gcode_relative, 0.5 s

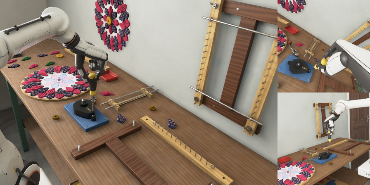R 463 223 1043, 4 4 -100, 100 -8 4, 12, tips 24 43 176, 22 89 178, 9 64 89, -14 62 79, -31 59 72. Base. Camera -7 -596 1524, 58 64 -50, 76 -64 5

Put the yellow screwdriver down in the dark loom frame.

G91 G1 X-2.6 Y1.3 Z-0.5 A-0.3 B0.3 C-46.5 S0.0
